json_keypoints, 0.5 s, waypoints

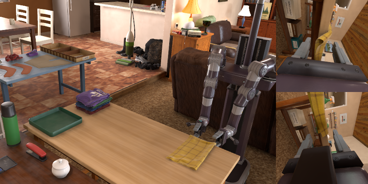R 553 -84 784, 99 15 0, 0 0 100, 64. L 560 49 786, 99 -14 1, -1 0 100, 64. Base. Camera 1971 453 1711, -75 -53 -40, -60 80 5
{"right": {"points": [434.6, -101.6, 783.6, 553.2, -83.5, 741.7, 553.2, -83.7, 825.7]}, "left": {"points": [440.7, 65.4, 785.7, 559.3, 48.8, 828.5, 559.8, 49.1, 744.2]}, "base": [0.0, 0.0, 0.000]}

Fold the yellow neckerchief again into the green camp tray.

{"right": {"points": [473.8, -98.1, 783.0, 592.4, -80.0, 740.9, 592.5, -80.2, 824.9]}, "left": {"points": [479.7, 61.8, 786.0, 598.3, 45.0, 828.6, 598.7, 45.5, 744.3]}, "base": [-0.2, 0.0, 0.000]}
